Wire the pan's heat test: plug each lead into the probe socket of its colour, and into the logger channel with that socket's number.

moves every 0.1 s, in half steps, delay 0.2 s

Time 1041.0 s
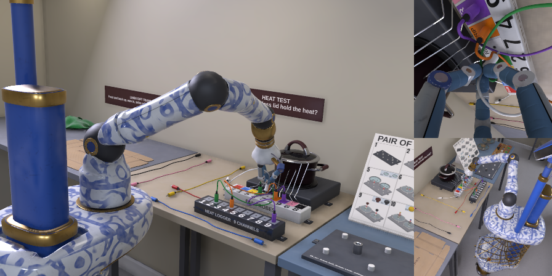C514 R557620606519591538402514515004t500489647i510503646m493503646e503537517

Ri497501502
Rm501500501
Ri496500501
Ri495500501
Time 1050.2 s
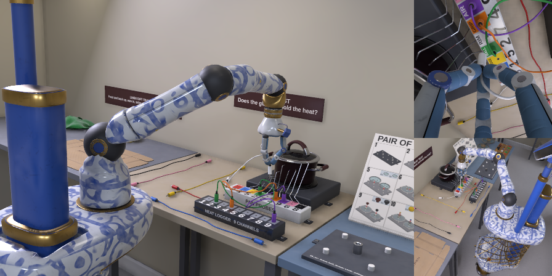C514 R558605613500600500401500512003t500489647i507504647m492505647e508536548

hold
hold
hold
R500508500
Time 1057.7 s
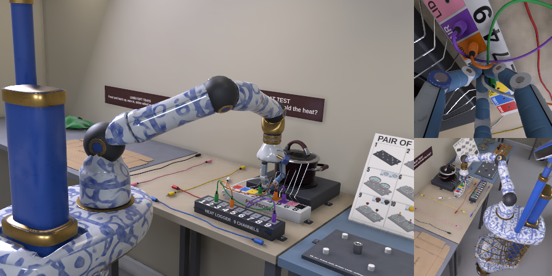C514 R558626606500600500401500512005t500490646i509506648m491505648e511542542

Rt500499504i495497499m503496499
Rt500498505i494496500m502496501
Rm505492501
Rt500499502m507489499
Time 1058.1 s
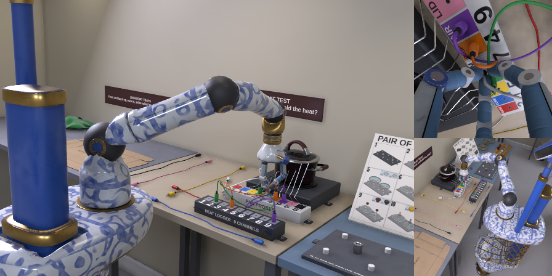C514 R558626606500600500401500512007t500491645i512506647m491507645e511542542

Rt500496500i501502499m496501499
Rt500495500m495503499
R501498499i501503499m494505498
R500488500t500499500i502503499
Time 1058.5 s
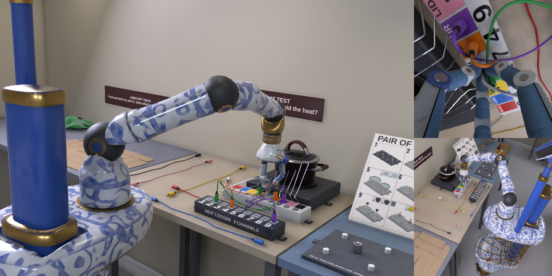C514 R557626606500600500401500512006t500489647i511505648m492504648e511542542

R499474501500502500500i501502500m499501500
R500454503500506500500i501500500
R498436504500518500500i500499501e487476504
R494422511500536500500m501499500e483470511
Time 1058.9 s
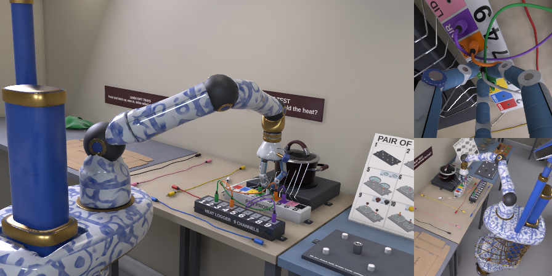C514 R558623606500600500401500512014t500485647i512508646m486508646e511540542

R490412518499552501500i499499500
R487406524499566501500
R482414531499576501500
R478428540499578499500
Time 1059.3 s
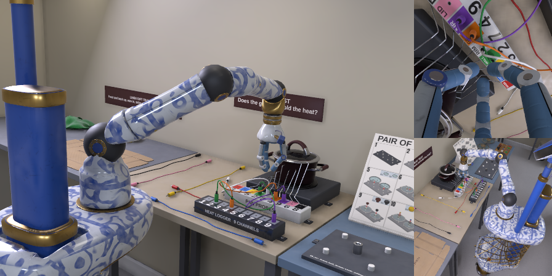C514 R556607608500600500407500536013t500486647i513507647m487507646e507534544

R470450556499578499500
R461476570500578500500e486490555
R457502577500578500500e490500556
R457524577499578499500e491504558
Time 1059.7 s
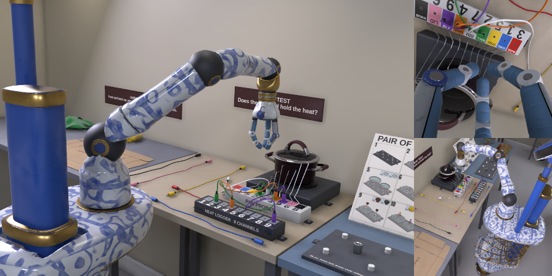C514 R550591619501600499446501584013t500486647i512507647m488507646e500526556

R458540575499578499500
R461556570500578500500
R463566565500578500500
R463568565499580499500
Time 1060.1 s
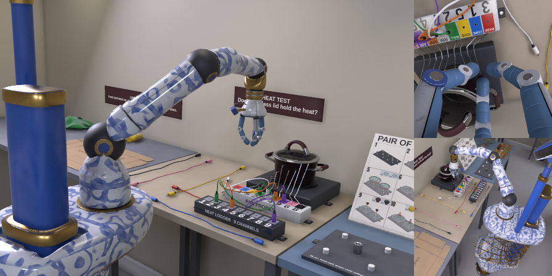C514 R542596633500600498493502600013t500486647i512507647m488507646e499527566

R463568565500580497500
R463568565500580497500e493532556
R464568561500578497500e493538556
R466570560500576497500e489538558
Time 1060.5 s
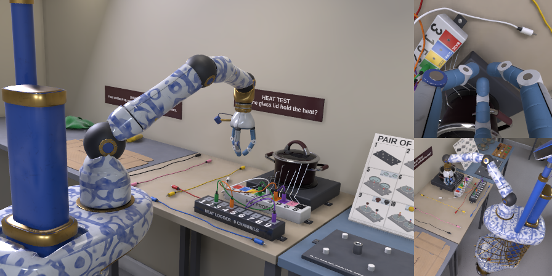C514 R533612649500600497555503583013t500486647i512507647m488507646e497533581

R472566552500570497500e487536553
R479560536500560497500e490532542
R488548522500546497500e495526527
R494532508501528499500
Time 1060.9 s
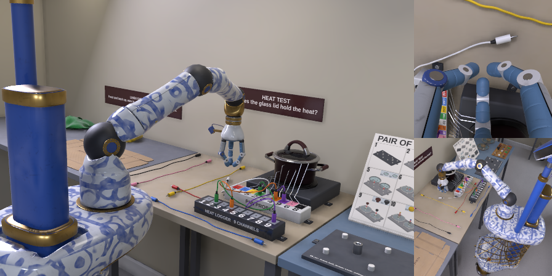C514 R526626661499600496590502543013t500486647i512507647m488507646e494542593

R499518501501514499500
R500508500500506500500
hold
hold
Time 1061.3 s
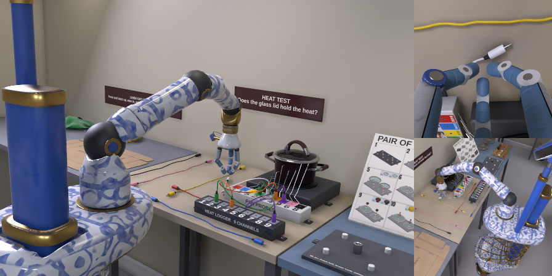C514 R525633663499600496597501526013t500486647i512507647m488507646e494544595

hold
hold
Rt500495500i508505500m496503500
Ri512507500
Ri513507500
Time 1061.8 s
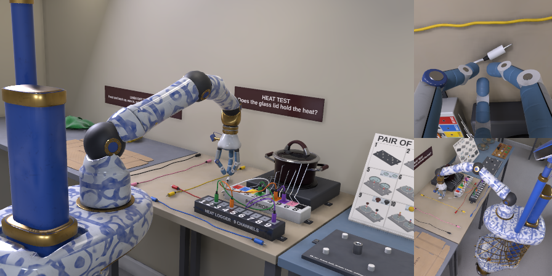C514 R525633663499600496597502525013t500486647i512507647m487507646e494544595

Ri515508500
Ri516509500
Ri516509500
hold
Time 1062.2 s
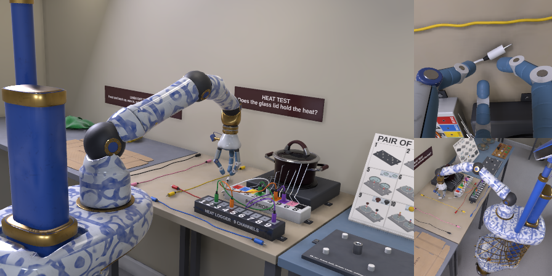C514 R525633663499600496597502525030t500481647i527515647m484510646e494544595

Ri506504500
hold
hold
R499512499500498500500
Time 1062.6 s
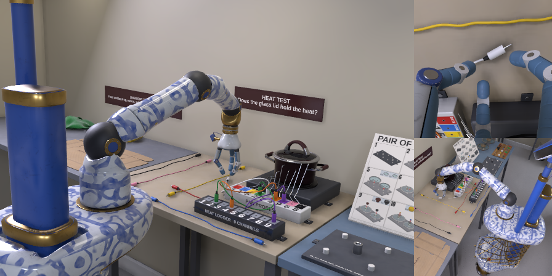C514 R525633663499600496597502525041t500481647i540523647m484510646e494544595

R497526500500494500500
R497534503500492500500
R497534503
R499526501500498500500
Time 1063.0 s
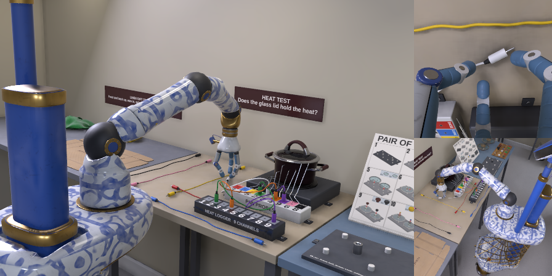C514 R525637663499600496596502529041t500481647i540523647m484510646e495546595

R500514500
R501508499
R500506497i499499500
hold
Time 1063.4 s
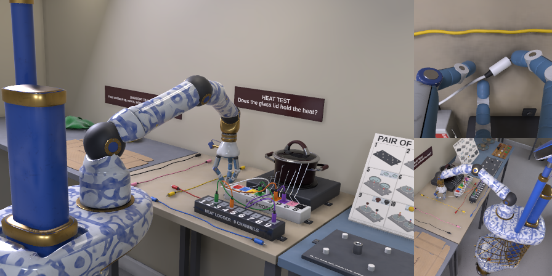C514 R525641664499600497596502530042t500481647i541524647m484510646e495548596

Ri498499500
hold
Ri497498501
Rt500511500i498499501m509494500
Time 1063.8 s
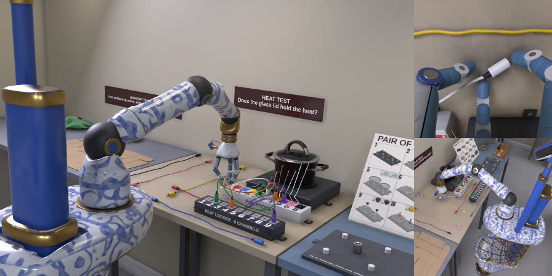C514 R525641663499600497596502530041t500481647i541524646m484510646e495548596

hold
Ri500501500
Ri501501500
Ri502502500m502499500
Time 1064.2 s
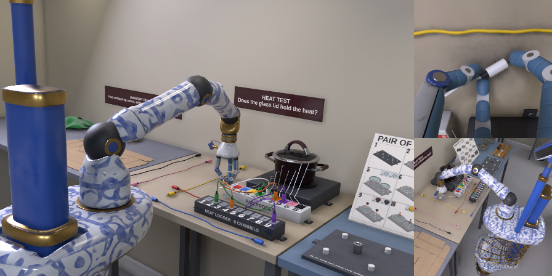C514 R525641663499600497596502530029t500490647i540523647m490506647e495548596

Ri503502499
Ri503502499
hold
Ri501500500
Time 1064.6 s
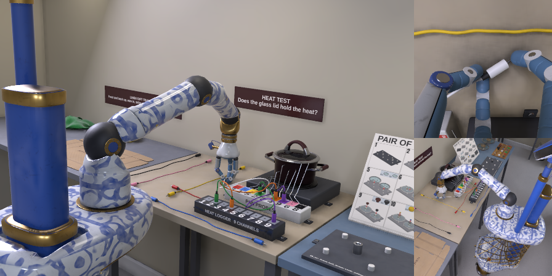C514 R525641663499600496596502530028t500491647i542524646m492504647e495548596

Ri499499501
Ri498499501
Ri497498501
Ri495497501
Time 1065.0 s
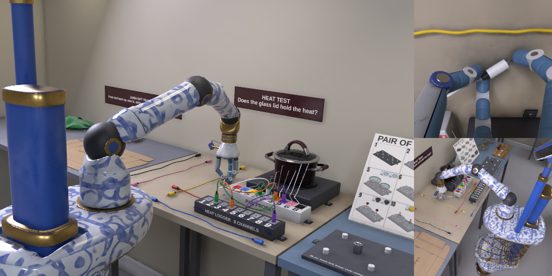C514 R525641663499600496596502530029t500491647i543525646m492504647e495548596

R501500499506500497500i494496500
R500498497523500495500i494496500
R499494496541500491500i495497499
R497490491557500487500i500500499
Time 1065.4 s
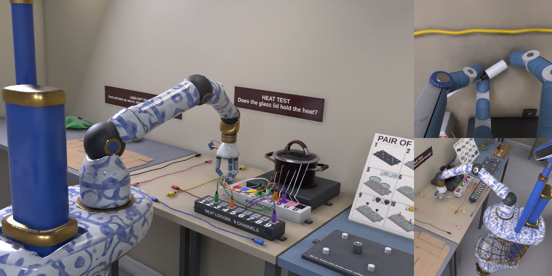C514 R525642663501600500595499530025t500491647i539522647m492504647e495547595

R497488491565500485500i503502500
R497490491571500485500i505503500
R496492493568500485500
R496494496560500487500
